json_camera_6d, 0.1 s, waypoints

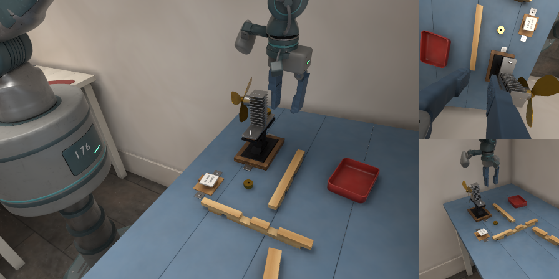R 173 -92 689, 10 75 66, -80 -34 50, 38. Base. Camera 1340, -12 -81 -58
{"arm": {"position": [0.173, -0.092, 0.689], "rotation": [-0.595, 0.574, -0.563, -0.798, -0.338, 0.499], "gripper": 0.038}, "base": [0.000, 0.000, 0.000]}

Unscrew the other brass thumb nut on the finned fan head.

{"arm": {"position": [0.187, -0.124, 0.688], "rotation": [-0.656, 0.572, -0.492, -0.744, -0.383, 0.547], "gripper": 0.038}, "base": [0.001, 0.000, 0.000]}
